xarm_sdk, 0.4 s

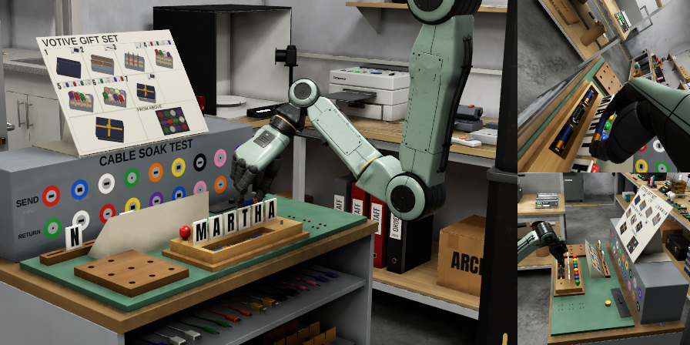R 489 48 133, 33 -6 -94, 18 98 0, 28, tips 19 22 149, 20 85 150, 8 54 76, -14 51 68. Base. Camera -462 1568 627, 51 -83 -24, -85 -52 1
arm.set_servo_cartesian([488.7, 47.9, 133.1, -179.8, 19.7, 169.8])
arm.set_gripper_position(209)
arm.move_thumb(18.9, 22.1, 148.8)
arm.move_index(19.5, 85.3, 150.0)
arm.move_middle(8.2, 53.7, 75.9)
arm.move_ring(-13.6, 50.6, 67.8)
base.move(0.0, 0.0, 0.0)

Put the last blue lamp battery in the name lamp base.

arm.set_servo_cartesian([482.2, 96.2, 83.6, -180.3, 19.9, 169.7])
arm.set_gripper_position(95)
arm.move_thumb(20.0, 34.3, 146.7)
arm.move_index(20.6, 73.7, 147.8)
arm.move_middle(8.2, 53.7, 75.8)
arm.move_ring(-13.6, 50.2, 68.4)
base.move(-0.1, 0.0, 0.0)
